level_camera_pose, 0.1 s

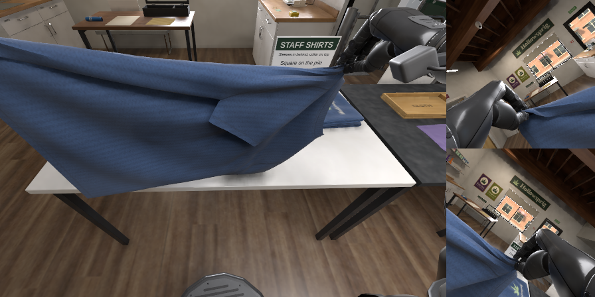R 237 150 362, -10 77 64, -12 -64 76, 0, tips 11 35 124, 21 50 126, 1 51 127, -12 47 122, -28 49 109. L -362 65 267, -11 70 70, 11 71 -69, 0, tips 16 -36 125, 22 -50 126, 5 -51 126, -13 -47 121, -28 -49 109. Base. Head -9 46. Camera 589, 0 74 67, 100 0 0
R559537340490577564488436576000t500500500i500500500m500500500r500500500l500500500 L409516317489570570511571431000t500500500i500500500m500500500r500500500l500500500 B500500500 E500500

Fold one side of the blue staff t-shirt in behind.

R559537340490577563488436576000t510543476i497475487m504485491r500501500 Lt505458476i496525487m499513493r500500501 B487551472 E499500
